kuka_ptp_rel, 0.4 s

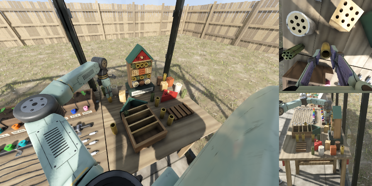R joints -21 102 91 75 79 92 36, 808 -180 89, 0 0 -100, -100 1 0, 30. Torso joints 583. Base. Camera 224 -50 562, 61 -45 -65, -59 -80 0

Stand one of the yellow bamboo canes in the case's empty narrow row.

PTP_REL {A1 0.64, A2 3.88, A3 -2.70, A4 -2.29, A5 -2.84, A6 4.11, A7 0.74}
GRIP(25.4)
